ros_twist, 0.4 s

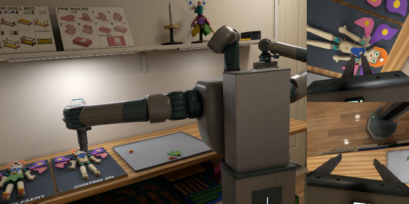R 419 -404 1112, 0 0 -100, 0 100 0, 128. L 525 682 861, 0 0 -100, 76 65 0, 24. Base. Camera -920 519 1356, 97 -18 -18, -19 -98 -8

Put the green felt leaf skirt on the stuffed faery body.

right_twist: {linear: {x: 0.000, y: 0.000, z: 0.000}, angular: {x: 0.00, y: 0.00, z: 0.00}}
right_gripper: {position: 0.128}
left_twist: {linear: {x: -0.056, y: -0.259, z: 0.002}, angular: {x: 0.00, y: 0.01, z: -0.12}}
left_gripper: {position: 0.027}
cmd_vel: {linear: {x: 0.000, y: 0.000}, angular: {z: 0.000}}
